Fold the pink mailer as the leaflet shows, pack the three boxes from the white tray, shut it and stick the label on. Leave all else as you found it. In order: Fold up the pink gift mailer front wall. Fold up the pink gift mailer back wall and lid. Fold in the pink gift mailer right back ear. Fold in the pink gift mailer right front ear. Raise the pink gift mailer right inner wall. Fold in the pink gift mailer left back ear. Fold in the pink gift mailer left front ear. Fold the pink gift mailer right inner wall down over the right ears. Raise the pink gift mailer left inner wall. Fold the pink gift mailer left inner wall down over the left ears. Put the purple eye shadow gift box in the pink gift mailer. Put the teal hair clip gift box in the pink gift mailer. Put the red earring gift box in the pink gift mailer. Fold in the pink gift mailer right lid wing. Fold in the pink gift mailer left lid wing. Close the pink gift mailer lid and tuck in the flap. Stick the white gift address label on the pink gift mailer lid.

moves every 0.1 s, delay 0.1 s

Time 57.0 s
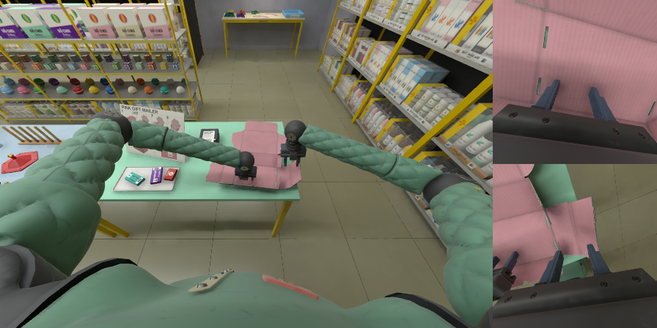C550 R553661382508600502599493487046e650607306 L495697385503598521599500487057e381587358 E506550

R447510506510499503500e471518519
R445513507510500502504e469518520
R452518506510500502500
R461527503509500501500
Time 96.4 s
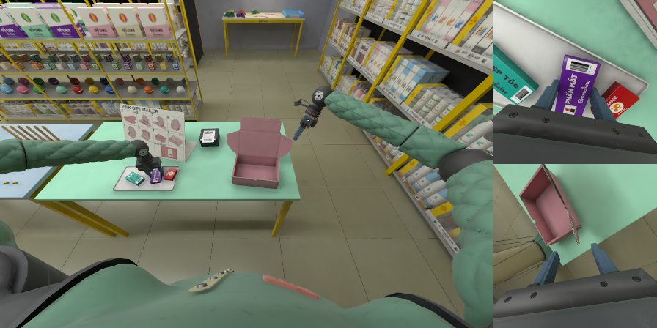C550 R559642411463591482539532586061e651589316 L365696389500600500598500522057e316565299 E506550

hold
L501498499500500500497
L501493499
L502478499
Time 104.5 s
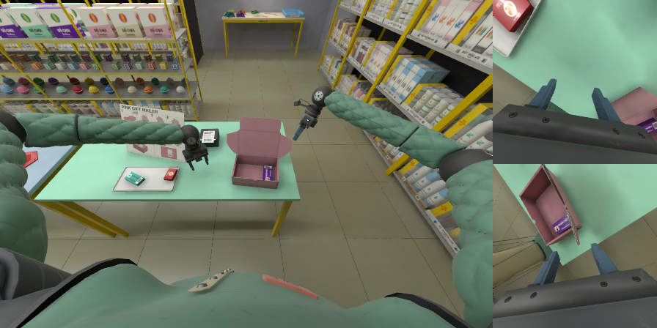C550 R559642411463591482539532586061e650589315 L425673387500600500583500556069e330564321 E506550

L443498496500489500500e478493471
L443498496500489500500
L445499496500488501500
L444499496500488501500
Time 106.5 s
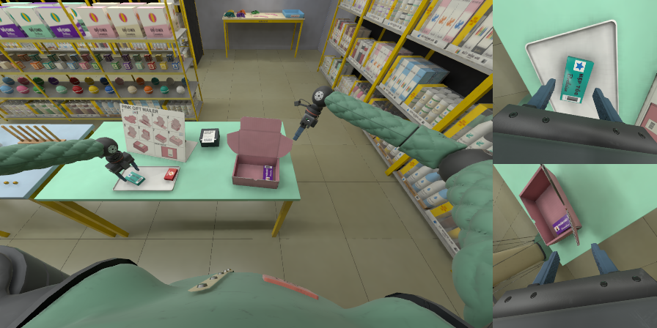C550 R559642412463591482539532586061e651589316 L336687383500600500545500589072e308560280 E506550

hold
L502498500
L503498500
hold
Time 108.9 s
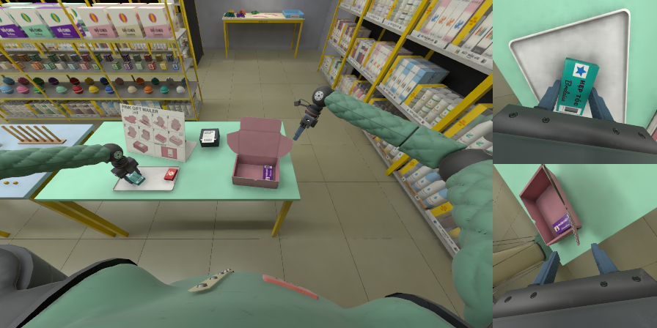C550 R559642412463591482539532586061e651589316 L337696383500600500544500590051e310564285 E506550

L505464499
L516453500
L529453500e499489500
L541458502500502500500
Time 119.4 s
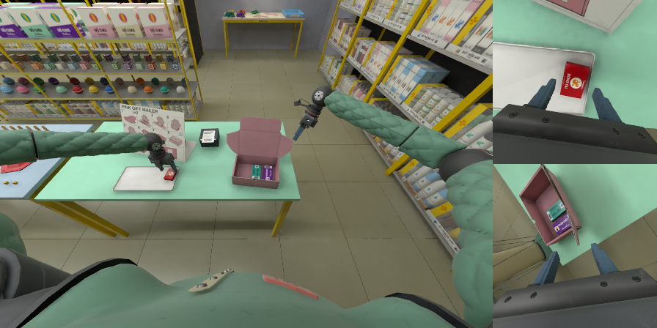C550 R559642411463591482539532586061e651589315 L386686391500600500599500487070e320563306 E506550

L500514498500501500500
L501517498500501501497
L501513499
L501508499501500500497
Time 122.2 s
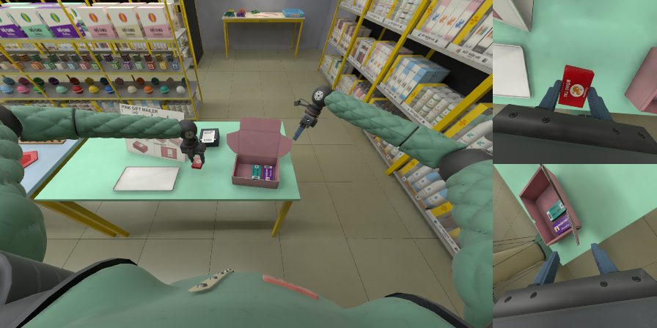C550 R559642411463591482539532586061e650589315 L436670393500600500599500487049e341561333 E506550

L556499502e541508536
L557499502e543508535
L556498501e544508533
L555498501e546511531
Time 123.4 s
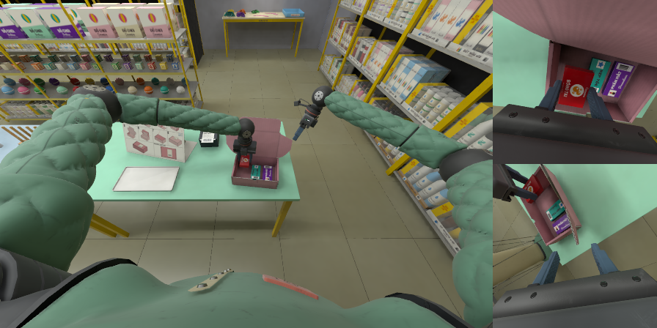C550 R558642411463591482538532586061e649589315 L493670395499600500599501488049e380567360 E506550

hold
hold
L499499499
L498500499
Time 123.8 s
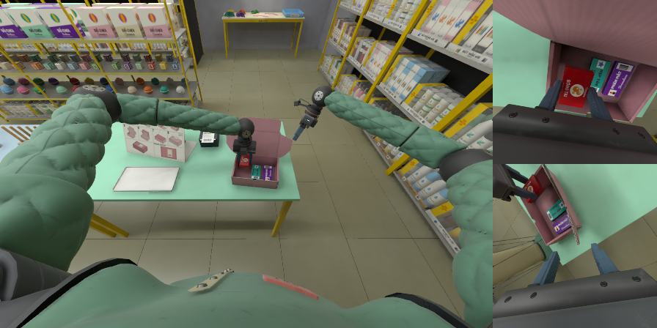C550 R558642411463591482538532586061e650589315 L493670395500600500599500487049e381567360 E506550

hold
hold
hold
L499510499
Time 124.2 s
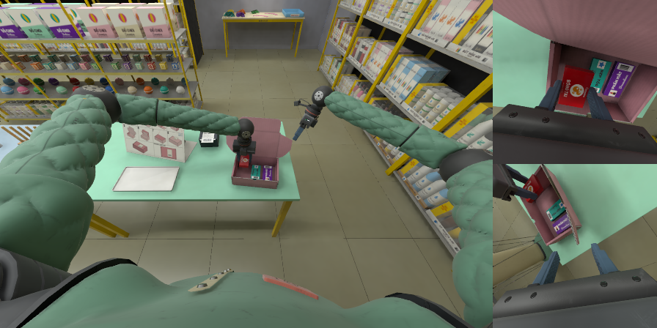C550 R558642411463591482538532586061e650589315 L493670395500600500599500487049e381568360 E506550

L499523499e510516502
L499534499e512520502
L500536500e514522502
L499537498e514525501
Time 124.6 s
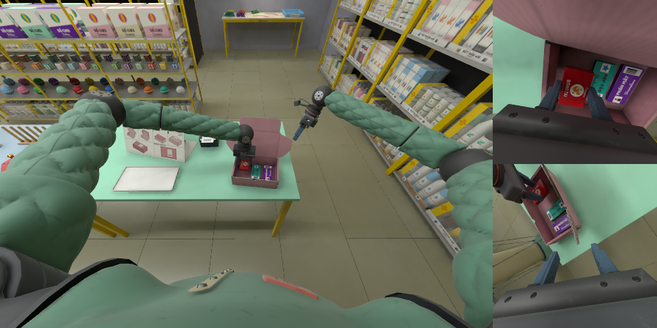C550 R558642411463591482538532586061e650589315 L493685395500600500599500487049e383574360 E506550

L499533499e512523500
L499525499e511519500
L499515499500500500509e510513501
L499506499
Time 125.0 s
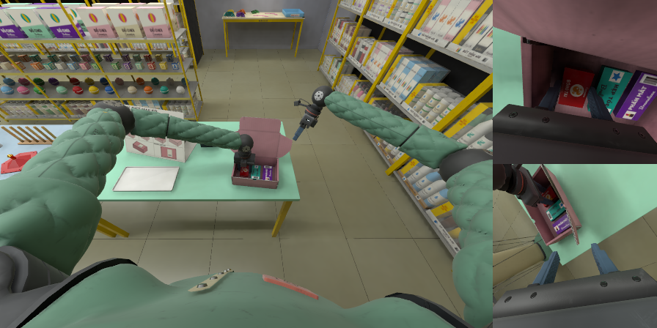C550 R558642411463591482538532586061e650589315 L493694395500600500599500488049e386580360 E506550

hold
hold
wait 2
R498498500502498500500 L499482499
R497500501503496501489 L499464499
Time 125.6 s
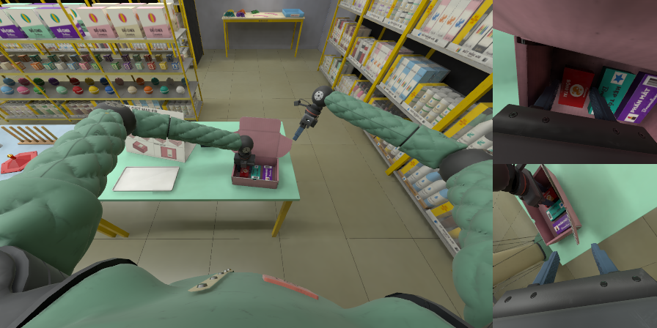C550 R558642411463591482538532587061e650589315 L493694395499600500599501488058e386579360 E506550

R493509499 L500448500e493476502
R490520496501498500481 L501445500501503499490e495472503
R487527494 L507441505501514498500
R488526494500500500486 L512444509501525498478
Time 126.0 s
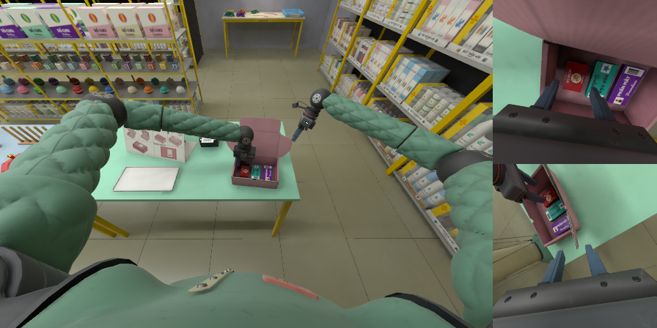C550 R556648411463591483534530589034e648592315 L493674396500600501599500484058e382567361 E506550

R492516496 L516446513501533497500e508475506
R497506498500500500480 L518445515501537497488
R499499499 L518448514501538497500
L519447514501539497490
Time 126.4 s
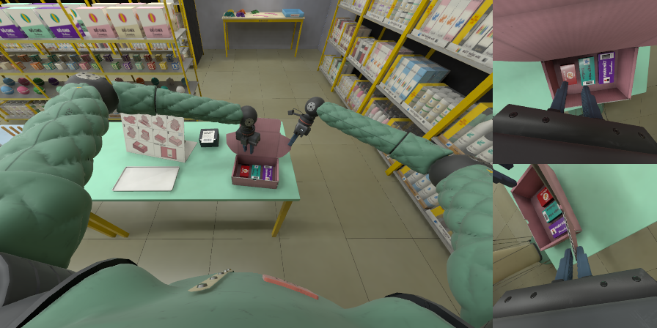C550 R553654410463591483534531589002e647594315 L500652401505600501581497441025e384556362 E506550

L520448516501539496500e516483507
L522450518501539495494e518485507
L527456523499537495500e526493509
L531463527497534494493e536502512
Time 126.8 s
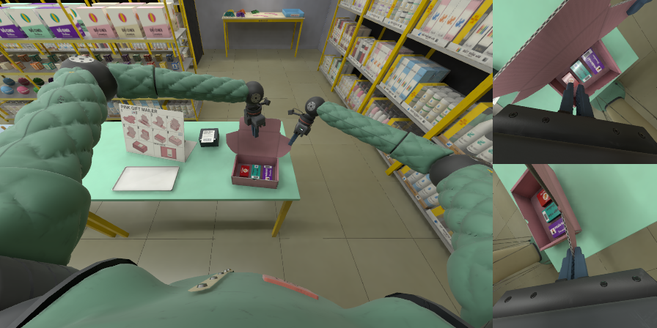C550 R553654410463591483534530589002e647594315 L511630410511599497532493405007e389549365 E506550

L535470530496532494500e544508514
L537473533496530494500e552509515
L537485535497521496500e559510514
L536499534498512497500
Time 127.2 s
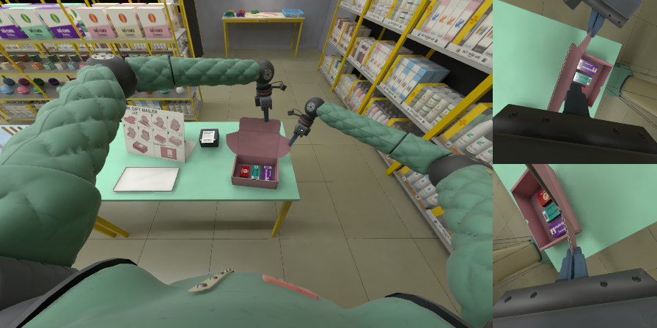C550 R553654409463591483534531589002e647595315 L524620422515598486494487401000e407550370 E506550

L529521520499505499500
L518536501
L505526481505500499500e504515500
L497506468511499498500e481498497
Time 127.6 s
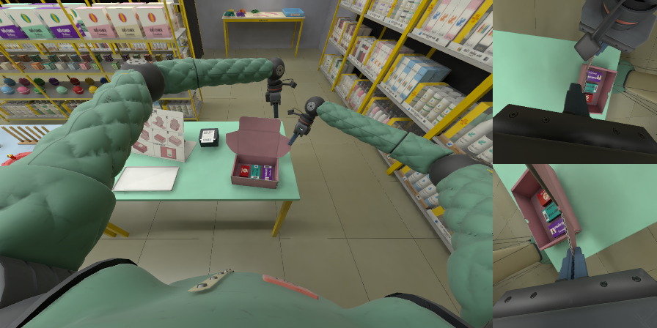C550 R552653409463591483534531589002e646594315 L534629428515597483487485402000e416556371 E506550

L493496464516498498500e474489496
L494505464518498498500e478497496
L496514470518499498500e485499497
L497523475517499498500
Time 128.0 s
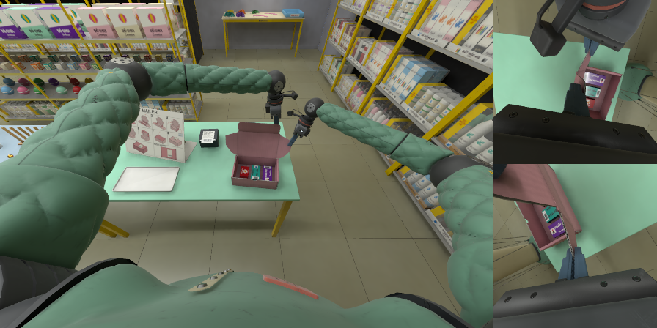C550 R553654409463592484533529590002e647595315 L533631416519598506489509401000e405551369 E506550

L498528485516498498500
L498527492514498498500
R499498500500501500500 L499515495507499499500
R499498499 L498498497498500500500
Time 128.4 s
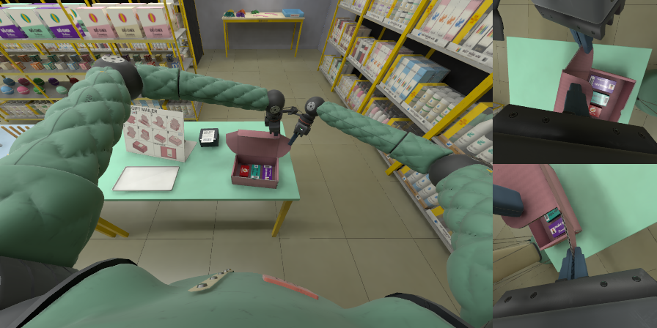C550 R553653409463591483534530589002e647594315 L533640410521594528491530405000e402553369 E506550

L495475501488501502500
Re493503505 L490459506481502503510e505488501
Re493503504 L479455510480502502507e498488499
L468463510483501501509
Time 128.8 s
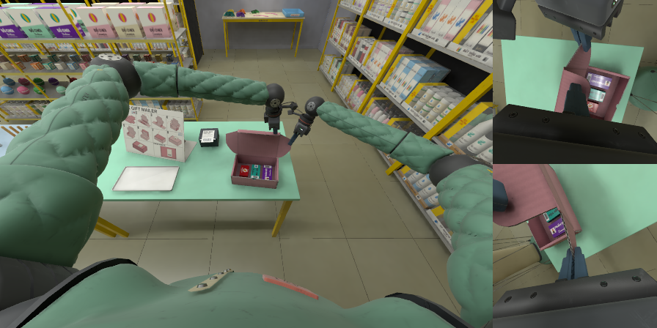C550 R553653409463591483534530589002e647594315 L530629412519598510489512401000e400547368 E506550

L454479511490500501500
L447492511496500501510e471503491
L444499511e468503489
L445499511500500500506
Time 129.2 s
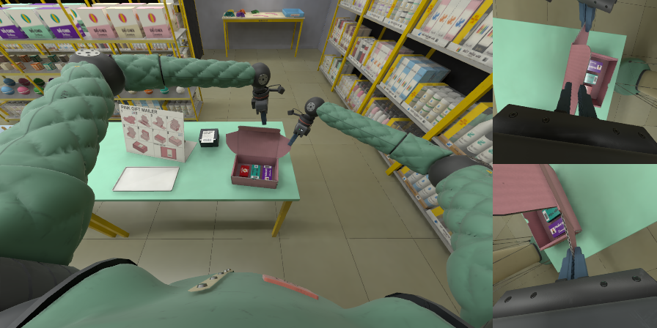C550 R553654409463591483535530589002e647595315 L512622416517598498488500401014e386546363 E506550

L444499512
L445501511500500500510e469509486
L447507511497500499500e473512487
Re493501506 L450516510493499497515e479517489
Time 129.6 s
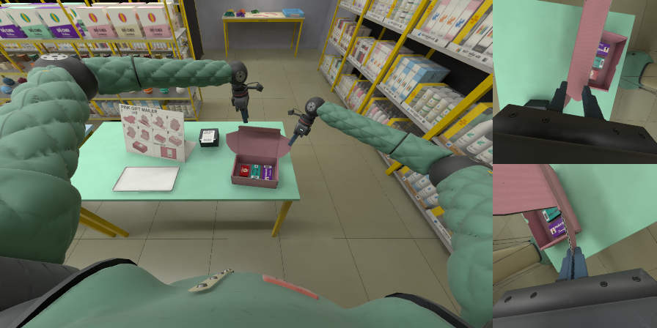C550 R553654409463591484535530589002e647595315 L487624422518598497488499401030e371549356 E506550

L456527509487499494500e489527494
L462533508484499493515
L466539507481498492500
L470538506482498492500
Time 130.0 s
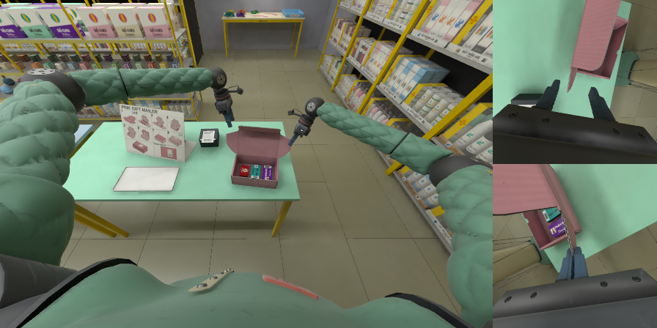C550 R553654410463591484535530589002e647595315 L473635425526594479489482402060e365559353 E506550

L481524503488499494500
hold
hold
L501497498
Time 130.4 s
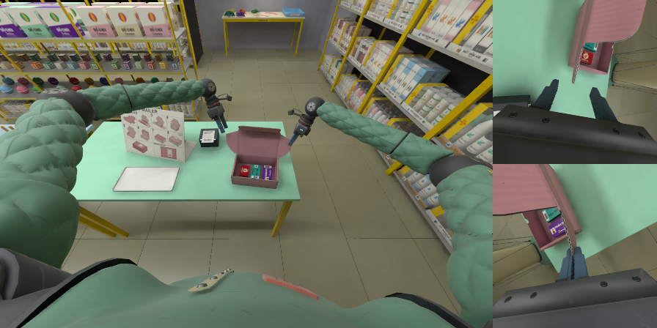C550 R553654409463591483535530589002e648595314 L466644426533588466488469406060e365566351 E506550

hold
hold
L501499500
R499498499
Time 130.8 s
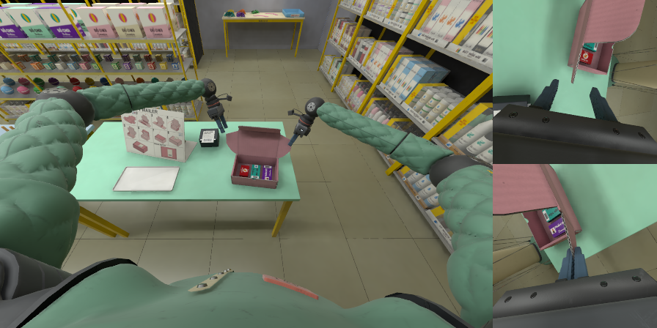C550 R553654409463591484535530589002e647595315 L466643427533589467488469406060e365566352 E506550

hold
hold
hold
L504509494502499501490e509504505
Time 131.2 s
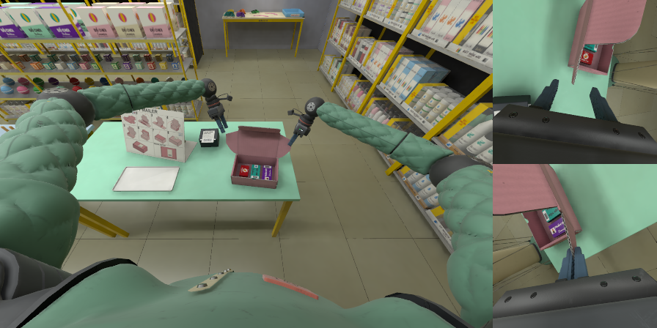C550 R553654409463591484535530589002e648595315 L466643427533589467488469406060e365566352 E506550

L507519490503499501474
L509526488
L508524490501500500485
L506516493
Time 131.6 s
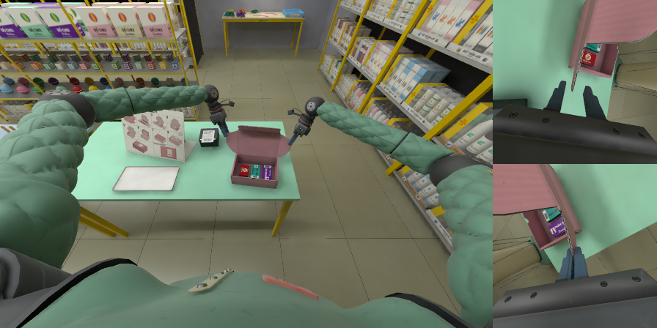C550 R553653409463591483535530589002e648594315 L470653423532590469489471405020e366568352 E506550

L503506496501500500480
hold
L500498498500500500500
hold
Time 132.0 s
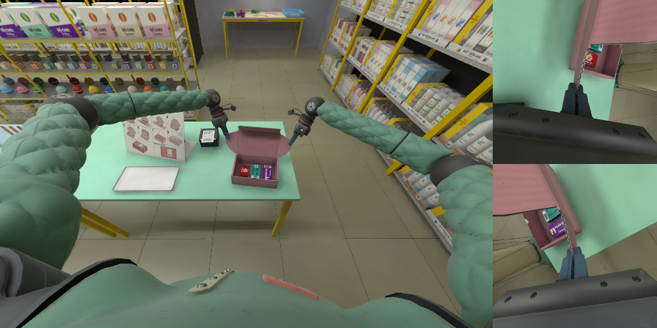C550 R553653409463592484535529589002e648594315 L470654422532590469489471405002e366569352 E506550

R500498498499501500500 L500498499500499500500
R497497495501507498500 L500497496501493502500
R495496491502514496500 L500496492502486504500e498496499
R492495486503521494500 L500494485503476507500e490489495
R490495483503527492500 L502494479504468508500e486485493
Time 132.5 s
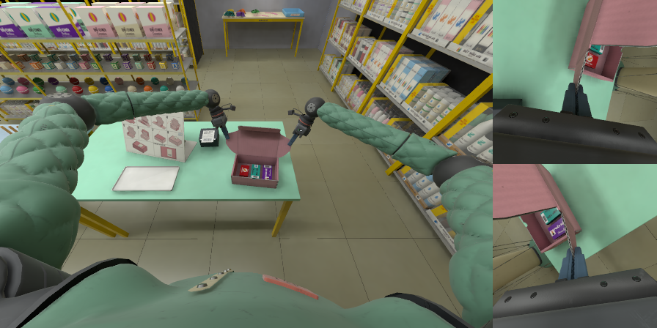C550 R552653407465593490547526584002e651594311 L470654421532591475503472404002e362567349 E506550

R488495483504531492500 L504494477505464509500e488485494
R486496483504531492500 L507495477506463509500e492484496
R486497485504530493500 L510496479506464507500e500487501
R486499486505529493500 L511498480506466506500e505494504
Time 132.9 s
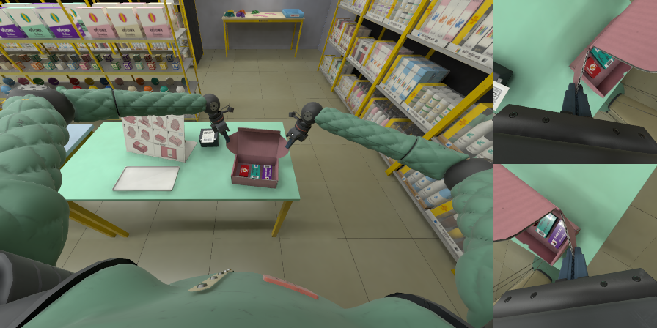C550 R548652401476597509580515558002e654593310 L472652413528596498553483417002e356559347 E506550

R485500486507529494500 L513500480508466505500e503515501
R483501486508530495500 L514501479509465504500e502541497
R482502486510530496500 L515503479511465502500e506553497
R481504485513531497500 L516505479514464500500
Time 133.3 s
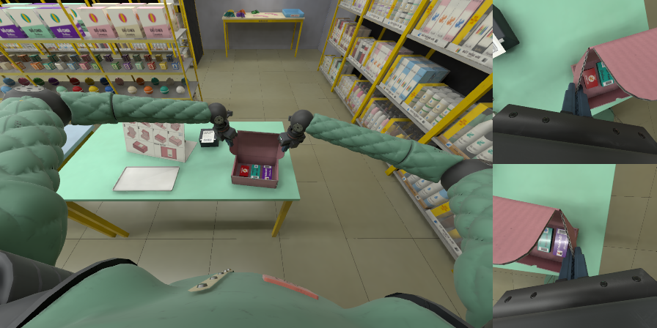C550 R542652396492596525598503519002e650596312 L476652405516597521587496451002e355569345 E506550

R481507485516530497500 L516507479516465498500
R485512483521522498500 L512512479520474496500
R489517479527514498500 L507517477526484494500
R493521477529506496500e497529484 L502522476529494496500e500538488
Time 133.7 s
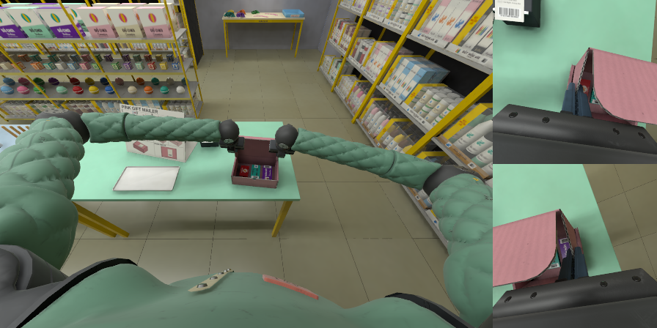C550 R536656390508586550598501483002e647607309 L481656397506586550600498492002e357583343 E506550

R495524478530502495500e497529483 L500526477530499497500e501540486
R497526482529498494500e497527482 L499527482529501498500e502540486
R499528484530497494500e497529480 L498529485530502498500e503542484
R500525489526497494500 L498527489526503499500e505536486
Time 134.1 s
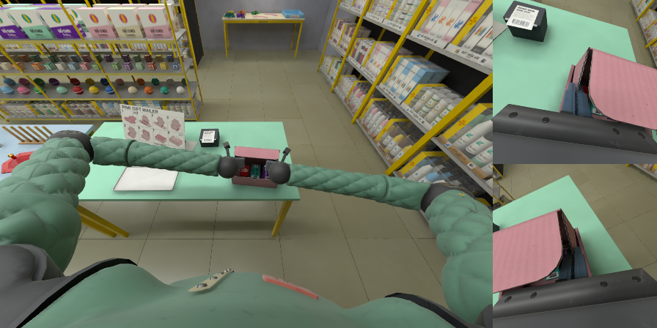C550 R535666383513556582598504481002e646618302 L481665390508556582600496492002e357599338 E506550

R500521492521497494514 L498523492522503500500e506529490
R499512494513498495500 L499515495513502500500
R499503493505499497516 L500507497505501500500
R500492482492499499500
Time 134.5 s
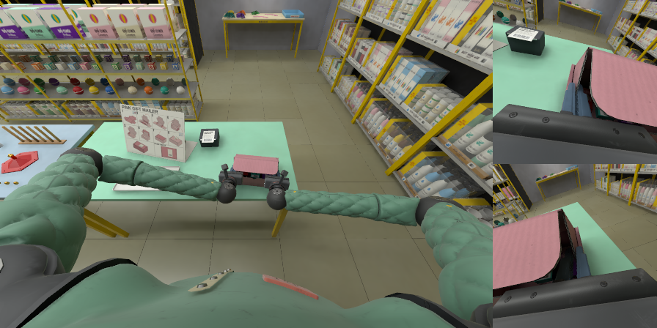C550 R534673380513533594599501485018e645624298 L480673388511532594599498489002e358607334 E506550

R501484466479498500505e515482499
R509473464470495498500e524465502
R520467474467491494512e530449505
R521463488466484489500
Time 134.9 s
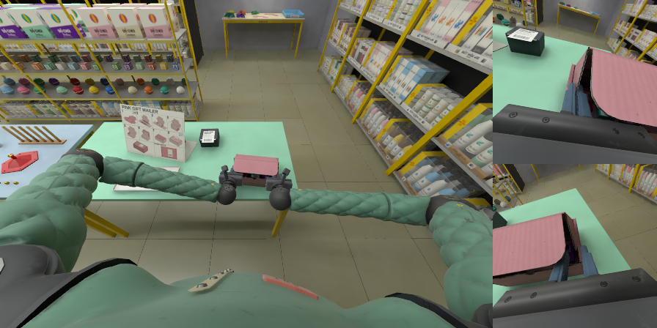C550 R538664368510563577600493493035e654612298 L480673388511532594599498489002e358607334 E506550

R513463499468477487513
R504464507469471486500
R498465510471468486514
R491468513472466487500
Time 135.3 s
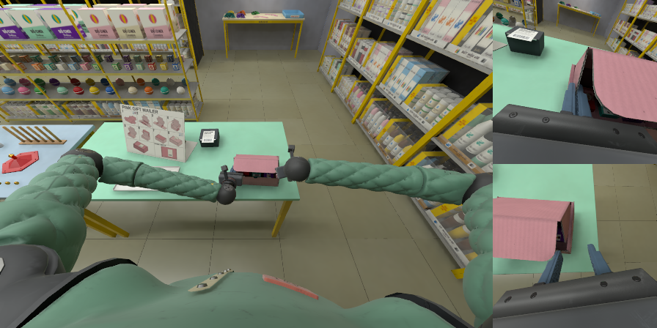C550 R542653369503587550594480529057e659589306 L480673388512532594599497488002e357607334 E506550

R482471513473465490512e479460540
R469481513475465495500e469473543
R454491512477465499512e460488545
R446501511479468503500e451501545
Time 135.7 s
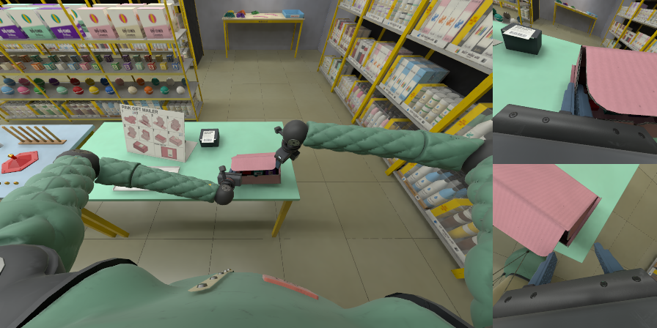C550 R535644374500599516565488575080e649576321 L479673387516530594599494486007e355606332 E506550

R443505513479469504511
R444508515480472505500
R445507514481473505500
R461505508487480504500
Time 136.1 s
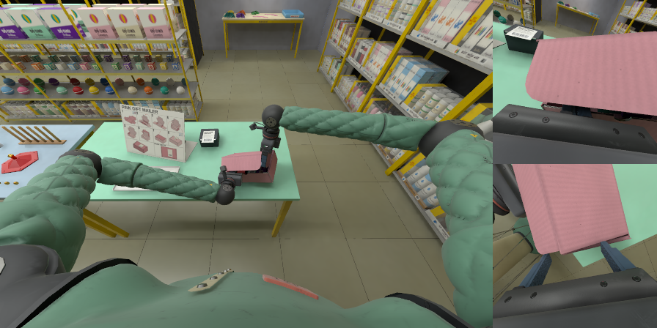C550 R514646379497599485526516595093e627579338 L480673387513532594599496488000e357607334 E506550

R483500502495491502500
hold
R502497497
hold
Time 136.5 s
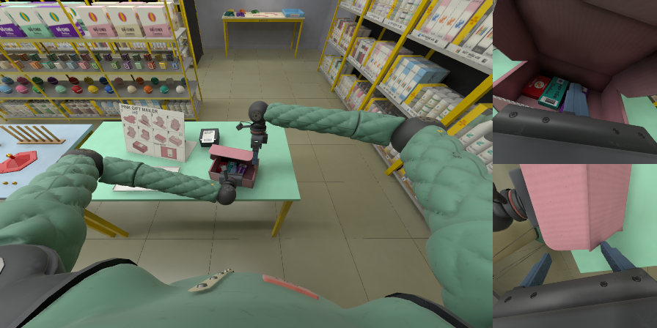C550 R507647380497597476513524596093e623580340 L481673387512533594599498488000e359607333 E506550

hold
R500499500 L498500501499501500522
L491505508492504501500
L483511515485508503540
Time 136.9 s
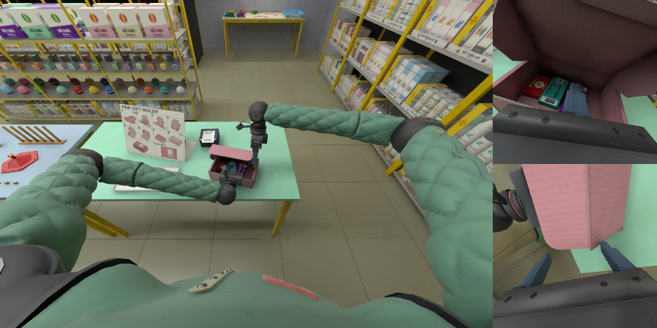C550 R507647381497597476513524596093e622580340 L480674387513534593599498487000e356605333 E506550

L477517520479510504540e479462501
L477521521476510505540e485460506
L482524522476506505500e497467512
L487525520479502504500e508477516
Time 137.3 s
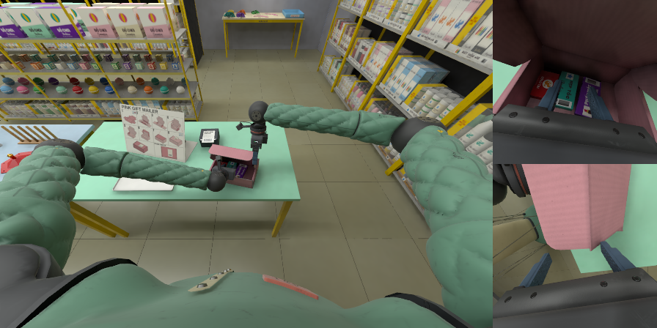C550 R507647380497597476513524596093e623580340 L471682396521561577597498475061e349590334 E506550

L494520513486500503500
L498513506492500502500
L500509501496500502500
L501507500497500501500
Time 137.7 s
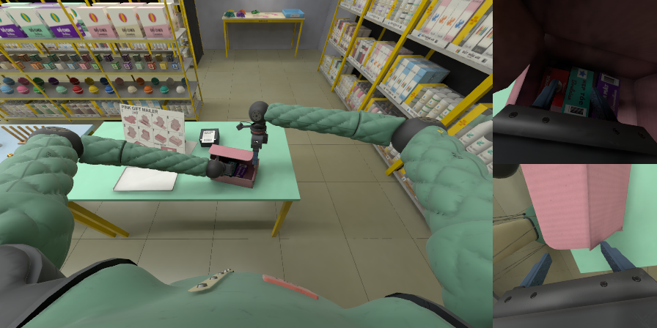C550 R507647380497597476513524596093e623580339 L468690401519574564597497475061e352587337 E506550

L505504499
L509501498
L512501496
L513501496
